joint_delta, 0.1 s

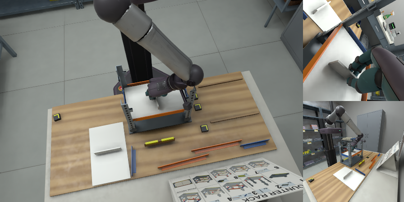R joints 11 85 43 83 102 -89 -30, 460 24 156, -33 -6 -94, -2 -100 7, 2, tips 14 38 125, 24 54 125, 6 55 126, -10 43 56, -22 42 51. Torso joints 973. Base. Camera 929 -40 992, -47 4 -88, 19 98 -5

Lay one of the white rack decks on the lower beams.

R500501499499499501500508t501494500i500506500m500506499r500500501l500500500 B500500500
